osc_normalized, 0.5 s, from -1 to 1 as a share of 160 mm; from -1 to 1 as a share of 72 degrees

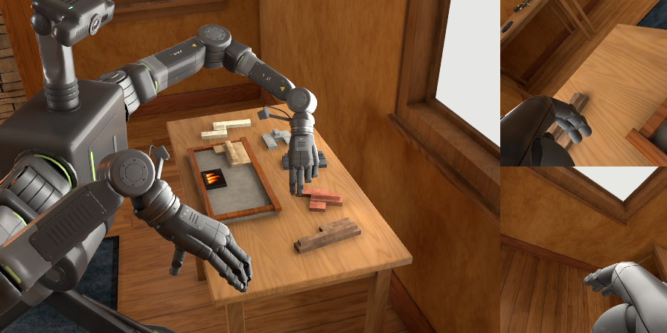R 409 -297 297, 0 -1 -100, 100 0 0, 96, tips 15 -12 123, 21 106 124, 4 106 125, -13 107 122, -28 104 102. L 504 263 91, -1 1 -100, -11 99 1, 42, tips 15 -18 125, 23 -75 125, 6 -75 125, -10 -41 66, -21 -39 60. Base. Camera 602 -919 910, -15 83 -54, 99 15 -4

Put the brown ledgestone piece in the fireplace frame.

[0.000, -0.004, -0.002, 0.000, 0.000, 0.000, -1.00, 0.000, 0.000, 0.000, 0.000, 0.000, 0.000, 0.000, 0.000, 0.000, 0.000, 0.000, 0.000, 0.000, 0.000, 0.000, 0.482, -0.541, -0.046, -0.008, -0.003, 0.300, 0.13, 0.000, 0.000, 0.000, 0.000, 0.000, 0.000, 0.000, 0.000, 0.000, 0.000, 0.000, 0.000, 0.000, 0.000, 0.000, 0.000, 0.000, 0.000]
